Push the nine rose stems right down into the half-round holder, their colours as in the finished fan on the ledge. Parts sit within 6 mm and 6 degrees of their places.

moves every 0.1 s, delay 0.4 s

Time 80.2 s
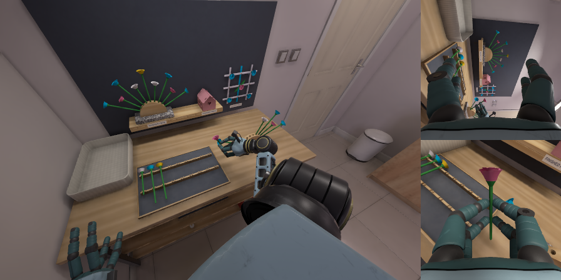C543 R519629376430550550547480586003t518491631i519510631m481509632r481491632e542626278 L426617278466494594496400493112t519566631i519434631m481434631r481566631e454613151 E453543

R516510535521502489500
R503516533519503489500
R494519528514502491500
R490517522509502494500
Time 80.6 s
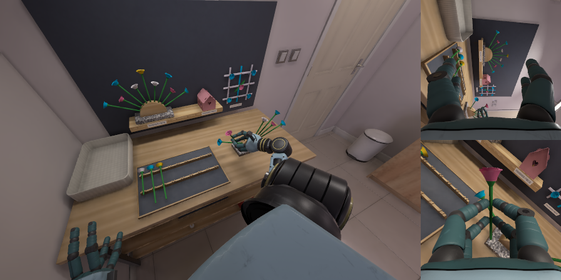C543 R534625383432538563546455577003t518491631i519510631m481509632r481491632e547626280 L426617278466494594496400493112t519566631i519434631m481434631r481566631e454613151 E453543

R491512513
R494506507502501498500
hold
hold
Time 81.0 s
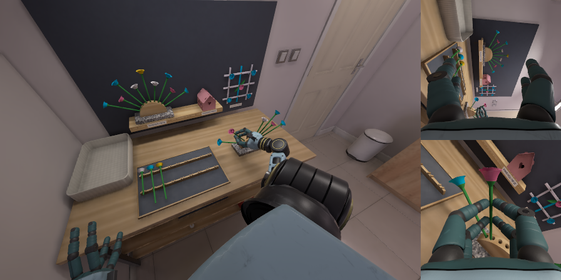C543 R538628393437531571542436565003t518491631i519510631m481509632r481491632e546626284 L426617278466494594496400493112t519566631i519434631m481434631r481566631e454613151 E453543

hold
hold
hold
hold
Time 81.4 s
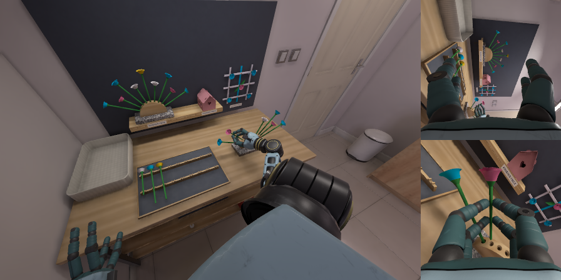C543 R536631397439530573540432561003t518491631i519510631m481509632r481491632e545626285 L426617278466494594496400493112t519566631i519434631m481434631r481566631e454613151 E453543

R504503500
R507506501501499500500
R511510503
R513512504
R516515505501500499500
R517517506501500498500
R517517506501500497500
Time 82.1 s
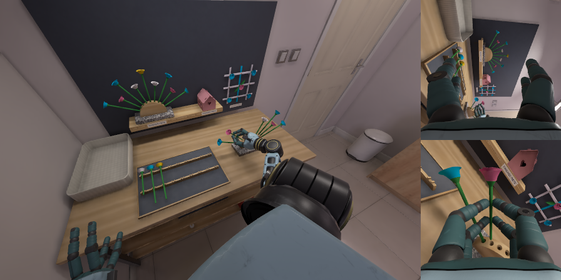C543 R537632397439530573540432561003t518491631i519510631m481509632r481491632e545626286 L426617278466494594496400493112t519566631i519434631m481434631r481566631e454613151 E453543

R515516505501500497500
R510511503501500497500
R506506501
hold
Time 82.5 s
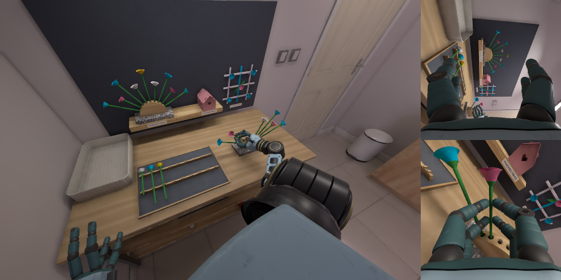C543 R541636399439530573539431561003t518491631i519510631m481509632r481491632e547625288 L426617278466494594496400493112t519566631i519434631m481434631r481566631e454613151 E453543

hold
hold
hold
R500499500t501500500i500498499m500497499
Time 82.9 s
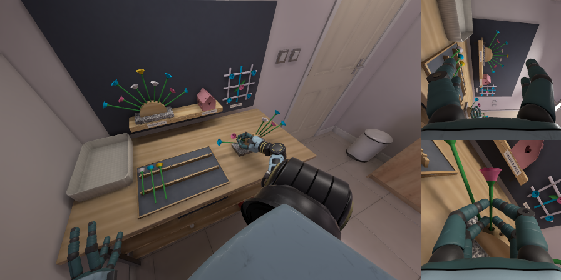C543 R545641400439531573537429560003t518491631i519510631m481509632r481491632e549625289 L426617278466494594496400493112t519566631i519434631m481434631r481566631e454613151 E453543

R499498499t500501500i500499500m500499500r500501500
Rt500499500i500501500m500501500r500499500
Rt500497500i500503500m500503500r500497500
Rt500494500i500505500m500505500r500495500
R500499498t500486500i500513500m500515499r500486499
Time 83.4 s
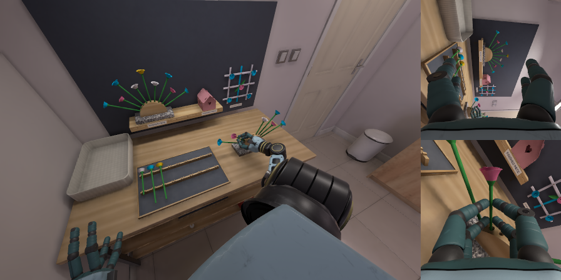C543 R545641401439531573537429560003t518491631i519510631m481509632r481491632e549625290 L426617278466494594496400493112t519566631i519434631m481434631r481566631e454613151 E453543

R503497494t500489500i500511500m500513499r500488499
R507495489498500501500m500509499
R512492480493499504500
R513490472487498506500e511499489
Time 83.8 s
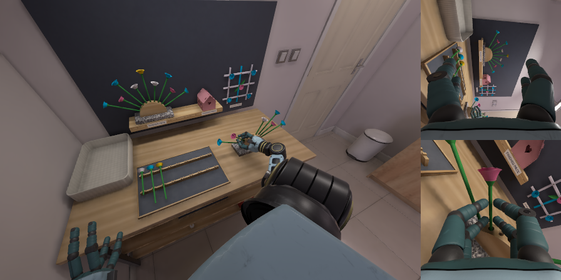C543 R544641400440531573537429560008t519488631i519512631m481512632r481488632e549625289 L426617278466494594496400493112t519566631i519434631m481434631r481566631e454613151 E453543

R510488465482496508500
R503489461479496508500
R491491461478496508500
R480493463477496508500
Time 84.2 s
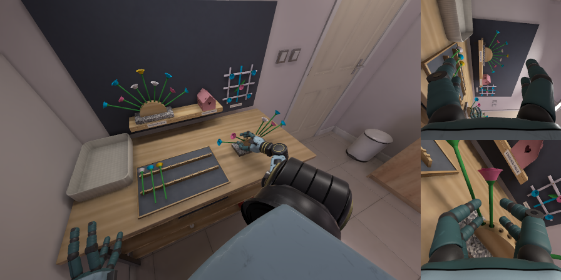C543 R546640398439532573537431562030t519477631i519523631m481524631r481477631e550625287 L426617278466494594496400493112t519566631i519434631m481434631r481566631e454613151 E453543

R469496467477496507500
R461498471476496506500
R455500475476496504500
R451501478476496503500
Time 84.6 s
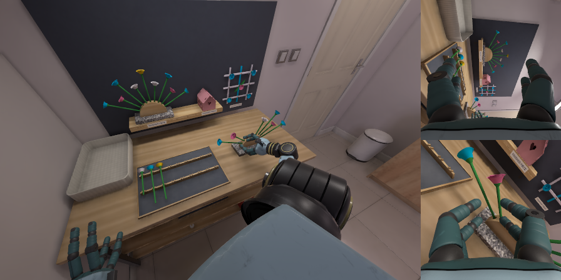C543 R548637387434540564540447575030t519477631i519523631m481524631r481476631e553624283 L426617278466494594496400493112t519566631i519434631m481434631r481566631e454613151 E453543

R449502480476496502500
R447502482477497501500
R445502483477497500500
R443502484477498498500e484503512
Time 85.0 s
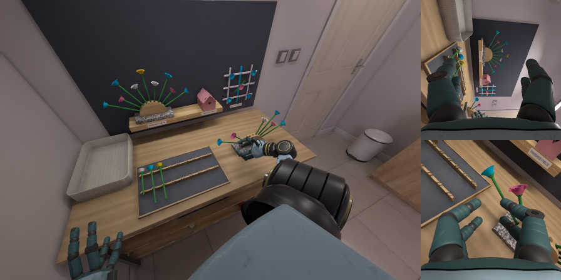C543 R538636378429550550540469586030t519477631i519523631m481524631r481476631e553625279 L426617278466494594496400493112t519566631i519434631m481434631r481566631e454613151 E453543

R442502484477499497500
R440503485478500496500
R440503485479501494500
R439503485479502493500
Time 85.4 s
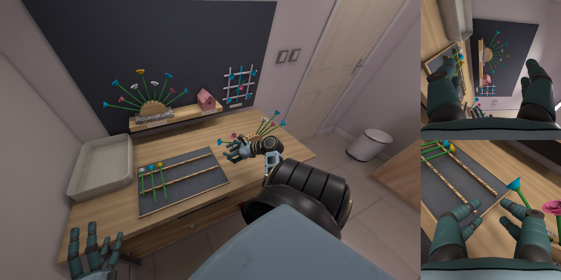C543 R522637372427559534537492592030t519477631i519523631m481524631r481476631e551625280 L426617278466494594496400493112t519566631i519434631m481434631r481566631e454613151 E453543

R438502485480503491500
R437502485481504490500
R436502485482505489500
R436503485482507488500
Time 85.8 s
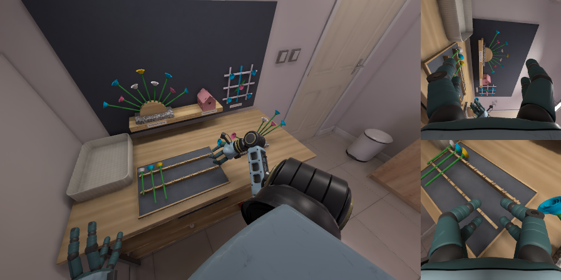C543 R504639367430568519537513592030t519477631i519523631m481524631r481476631e545626284 L426617278466494594496400493112t519566631i519434631m481434631r481566631e454613151 E453543

R435503486483509487500
R435503485484511486500
R436502485485512485500
R436502485486514484500
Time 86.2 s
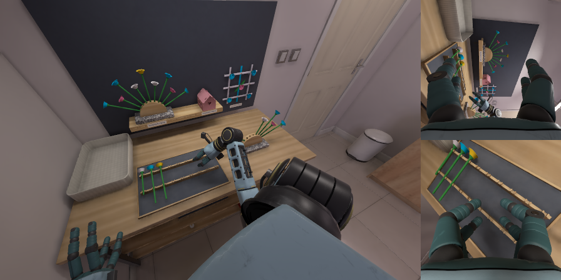C543 R485640362437578506542527586030t519477631i519523631m481524631r481476631e537625290 L426617278466494594496400493112t519566631i519434631m481434631r481566631e454613151 E453543

R438503485488515484500
R439504485489517484500
R442505485491518484500
R446506486492518485500
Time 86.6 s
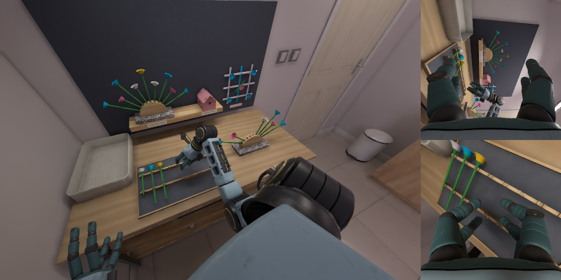C543 R466642358449586497555535576030t519477631i519523631m481524631r481476631e524623296 L426617278466494594496400493112t519566631i519434631m481434631r481566631e454613151 E453543

R451508486493518486500
R456510487495517488500
R467511490496515490500
R478510493498511493500
